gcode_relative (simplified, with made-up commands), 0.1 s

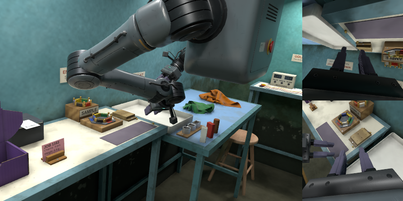R 400 -250 160, 36 63 -68, 87 -50 0, 35. L 347 -144 72, 69 -36 -62, 47 88 1, 34. Base. Camera -237 770 436, 52 -81 -28, -82 -56 9

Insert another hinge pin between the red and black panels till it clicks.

T2 G91 G1 X-1.8 Y-7.5 Z-4.8 A-0.1 B-0.2 C0.4 S33.7
